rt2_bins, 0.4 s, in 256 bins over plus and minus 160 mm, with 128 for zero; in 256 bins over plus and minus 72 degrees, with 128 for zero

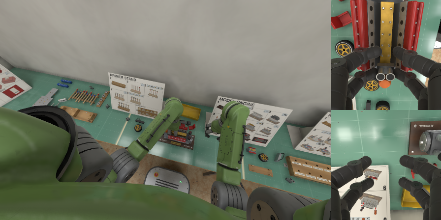R 401 -190 191, 0 0 -100, 0 100 0, 38, tips 18 -27 147, 18 27 146, -18 27 146, -18 -27 147. L 386 38 150, 0 -7 -100, -100 -2 1, 14, tips 18 16 145, 18 -14 144, -18 -19 146, -18 18 146. Base. Camera 98 17 854, 50 13 -85, 26 -97 0

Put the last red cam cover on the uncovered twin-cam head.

0 128 128 128 128 128 128 177 128 128 128 128 128 128 128 128 128 128 128 128 128 128 122 127 128 127 254 128 122 126 128 136 125 128 136 124 128 120 124 128 128 128
